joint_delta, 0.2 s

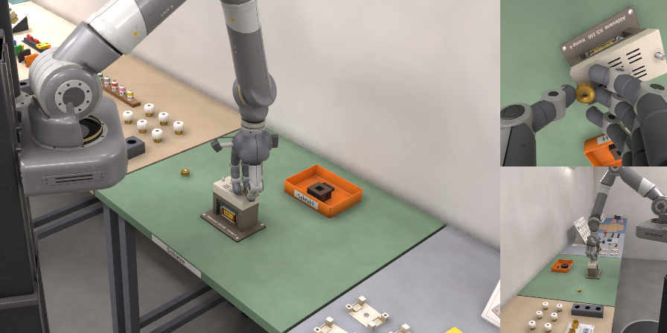R joints -12 46 10 117 -29 21 -51, 487 164 130, 0 0 -100, 4 100 0, 20, tips 0 -21 175, 30 14 177, 0 23 179, -30 15 176. Torso joints 964. Base. Camera 63 -1297 1123, 24 82 -52, 97 -25 4

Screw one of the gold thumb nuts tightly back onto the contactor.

R454495450501617487696485t500507498i500500500m500491498r500500500 B500500500
